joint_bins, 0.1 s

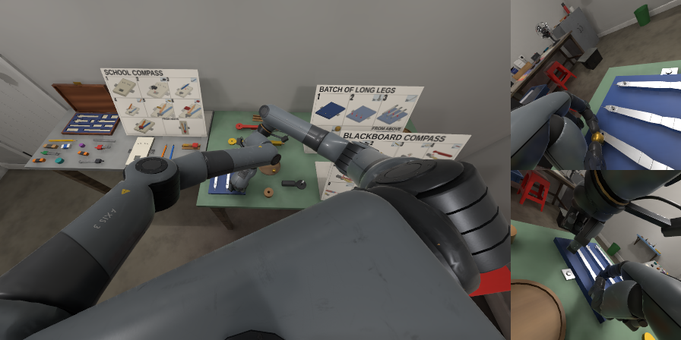R joints 25 38 -32 77 92 -74 -84, 515 -180 20, -2 15 -99, -12 98 15, 0, tips 35 77 94, 29 110 121, 6 40 65, -13 37 60. L joints 69 -8 -97 57 89 -99 -158, 400 -82 20, 0 0 -100, 50 -87 0, 2, tips 17 -33 107, 25 -58 109, 6 -45 63, -13 -42 57. Torso joints 740. Base. Head -24 61. Camera 108 -25 696, 44 -19 -88, -40 -92 0

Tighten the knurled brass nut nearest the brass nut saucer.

128 128 128 128 128 128 128 1 128 128 128 128 128 128 128 128 128 128 128 128 128 128 128 128 128 128 128 0 128 130 129 128 125 130 128 128 128 128 128 128 128 128 128 128 128 128
